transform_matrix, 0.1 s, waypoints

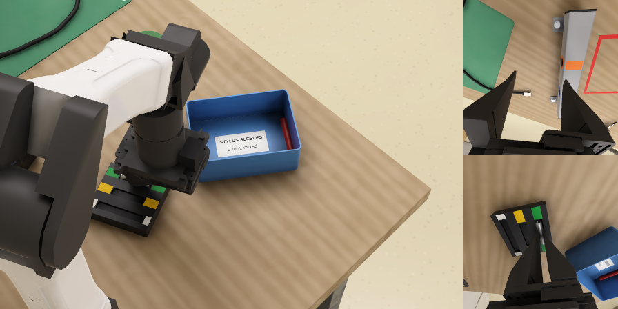R 292 -193 830, 1 1 -100, 97 24 1, 8. L 398 294 923, -1 -4 -100, -8 100 -4, 75. Camera -72 -582 1681, 45 30 -84, 56 -83 1
right matrix: -0.243 0.970 0.011 0.292 0.970 0.243 0.008 -0.193 0.006 0.012 -1.000 0.830; gripper: 0.008
left matrix: -0.997 -0.082 -0.014 0.398 -0.082 0.996 -0.037 0.294 0.017 -0.036 -0.999 0.923; gripper: 0.075

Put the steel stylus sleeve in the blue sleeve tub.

right matrix: -0.238 0.971 0.002 0.290 0.971 0.238 0.001 -0.194 0.000 0.002 -1.000 0.836; gripper: 0.000
